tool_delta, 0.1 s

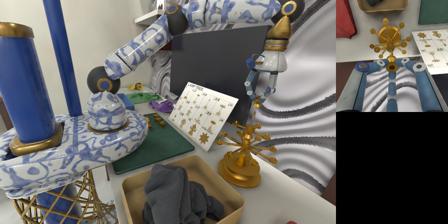R 323 142 501, 1 100 5, 10 -5 99, 17, tips 0 -17 145, 14 9 146, -14 9 146. Base. Camera 1255, 1 39 92, 100 -4 0

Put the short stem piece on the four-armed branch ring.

R502497513499501500485t501512495i481491488m519491489 B500500500
